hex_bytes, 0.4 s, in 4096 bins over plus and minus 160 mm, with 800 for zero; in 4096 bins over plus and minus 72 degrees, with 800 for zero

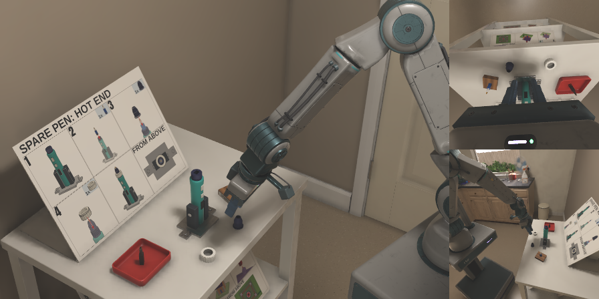R 26 1047 1192, -29 94 18, -53 0 -85, 28. Camera 1151, 0 60 80, 100 0 0

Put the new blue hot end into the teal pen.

69B3FA87B8847F7950BF1
